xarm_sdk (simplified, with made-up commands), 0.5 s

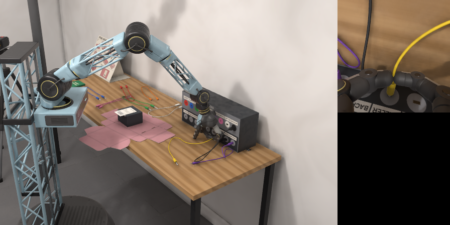R 878 38 37, 30 4 -95, -64 75 -17, 0, tips 0 -13 157, 30 117 164, 0 9 159, -30 120 161. Base. Camera 613 -1929 1112, 1 91 -42, 100 -1 0
arm.set_servo_cartesian([878.5, 37.5, 36.6, -169.7, 14.7, -136.6])
arm.set_gripper_position(0)
arm.move_thumb(0.0, -13.1, 156.9)
arm.move_index(30.3, 117.0, 163.7)
arm.move_middle(0.0, 8.9, 159.1)
arm.move_ring(-30.3, 119.6, 160.9)
base.move(0.0, 0.0, 0.0)

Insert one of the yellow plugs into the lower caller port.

arm.set_servo_cartesian([889.2, 48.3, 34.9, -169.6, 14.9, -136.3])
arm.set_gripper_position(3)
arm.move_thumb(0.0, 4.1, 145.7)
arm.move_index(30.3, 104.6, 171.7)
arm.move_middle(0.0, -20.3, 138.1)
arm.move_ring(-30.3, 104.6, 171.1)
